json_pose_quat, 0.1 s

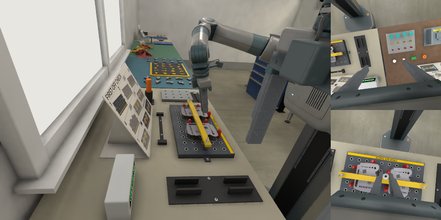R 487 -125 98, -25 -1 -97, 0 100 -1, 23. L 570 431 313, 0 0 -100, 0 100 0, 128. Base. Camera 746 581 485, -9 -87 -49, -100 7 6
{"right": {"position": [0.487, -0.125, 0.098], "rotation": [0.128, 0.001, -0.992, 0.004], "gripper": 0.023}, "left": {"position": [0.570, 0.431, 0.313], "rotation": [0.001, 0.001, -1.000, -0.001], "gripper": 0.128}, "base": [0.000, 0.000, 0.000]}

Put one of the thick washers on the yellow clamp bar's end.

{"right": {"position": [0.497, -0.056, 0.098], "rotation": [0.081, 0.001, -0.997, 0.000], "gripper": 0.000}}
